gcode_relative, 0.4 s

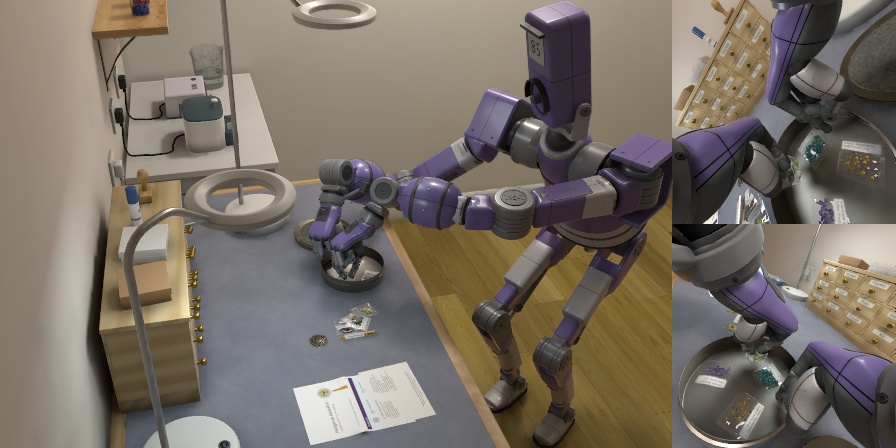R 597 -302 16, -5 25 -97, 97 26 2, 0, tips 21 44 80, 17 47 124, 6 43 74, -10 40 66. L 626 -219 31, 15 27 -95, -87 50 1, 0, tips 16 -39 122, 17 -56 124, 7 -45 63, -10 -43 56. Camera 1547 762 1049, -56 -62 -54, -74 67 0

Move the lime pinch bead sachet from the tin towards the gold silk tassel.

T1 M100 (middle) 1.1 0.2 -0.7
T2 G91 G1 X-0.5 Y-0.4 Z17.1
